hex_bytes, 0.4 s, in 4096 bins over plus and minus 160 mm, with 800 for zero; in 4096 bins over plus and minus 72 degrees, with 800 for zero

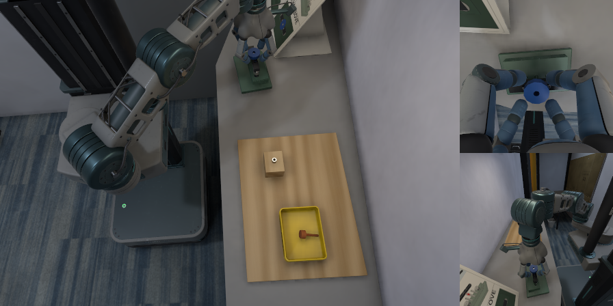R 29 708 651, 0 100 0, -64 0 -77, 47, tips 0 -33 157, 32 0 157, 0 33 158, -33 0 157. Base. Camera 810, -6 91 41, 100 6 0

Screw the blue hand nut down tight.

800800800800800800C7F80084A7FD7AC8007FF8007B67FC8418007F7800800800
